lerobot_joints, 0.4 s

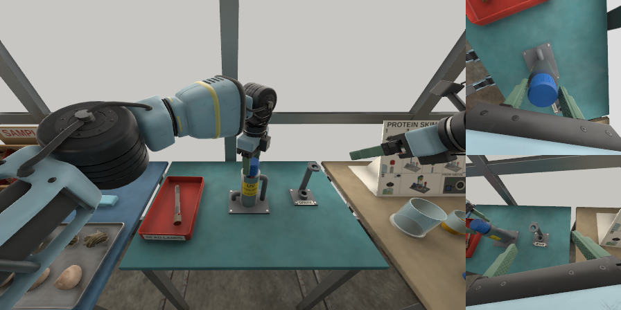R joints 97 72 -42 118 -100 76 23, 538 -341 289, 66 24 -72, 35 -94 0, 110. L joints 131 -6 -101 50 -73 89 114, 596 -46 187, 2 0 -100, 86 -50 2, 60. Torso joints 388. Base. Head 2 36. Camera 209 2 507, 81 2 -59, 3 -100 0
{"right_j1.pos": 96.6, "right_j2.pos": 72.0, "right_j3.pos": -42.0, "right_j4.pos": 118.2, "right_j5.pos": -100.4, "right_j6.pos": 76.3, "right_j7.pos": 22.6, "right_grip.pos": 100, "left_j1.pos": 131.4, "left_j2.pos": -6.0, "left_j3.pos": -100.6, "left_j4.pos": 49.6, "left_j5.pos": -73.4, "left_j6.pos": 88.6, "left_j7.pos": 114.0, "left_grip.pos": 54, "t1.pos": 388.1, "forward.pos": 0.0, "left.pos": 0.0, "turn_left.pos": 0.0, "pan.pos": 1.6, "tilt.pos": 36.0}

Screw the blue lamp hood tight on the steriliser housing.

{"right_j1.pos": 96.6, "right_j2.pos": 72.0, "right_j3.pos": -42.0, "right_j4.pos": 118.2, "right_j5.pos": -100.4, "right_j6.pos": 76.2, "right_j7.pos": 22.5, "right_grip.pos": 100, "left_j1.pos": 131.3, "left_j2.pos": -6.1, "left_j3.pos": -100.6, "left_j4.pos": 49.4, "left_j5.pos": -73.4, "left_j6.pos": 88.6, "left_j7.pos": 114.0, "left_grip.pos": 12, "t1.pos": 388.1, "forward.pos": -0.2, "left.pos": -0.1, "turn_left.pos": 0.0, "pan.pos": 1.7, "tilt.pos": 36.0}
